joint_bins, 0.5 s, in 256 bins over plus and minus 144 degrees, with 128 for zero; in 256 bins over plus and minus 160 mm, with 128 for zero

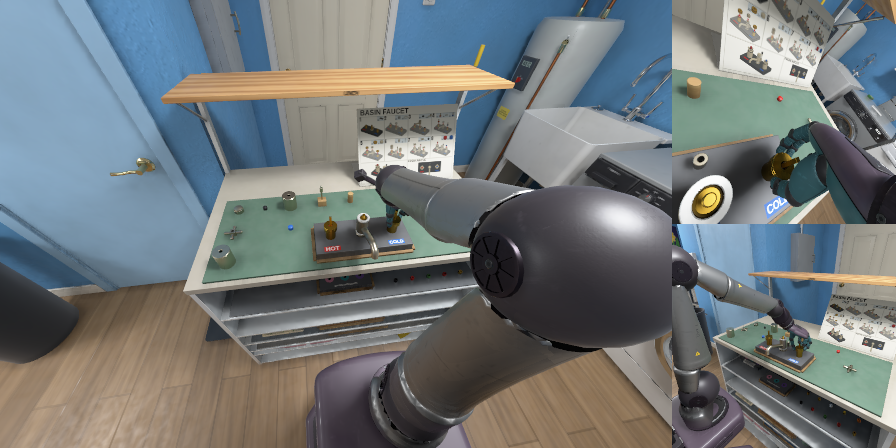R joints 31 5 27 113 -41 40 68, 490 -99 90, 1 1 -100, 70 -72 0, 33, tips 14 23 124, 25 70 125, 7 72 125, -10 42 56, -22 42 51. Torso joints 553. Base. Head -7 46. Camera 22 143 580, 69 -9 -72, -13 -99 0

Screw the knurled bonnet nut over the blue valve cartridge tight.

121 135 127 120 126 148 152 47 129 128 128 128 128 128 128 128 128 128 128 128 128 128 128 128 128 128 128 128 128
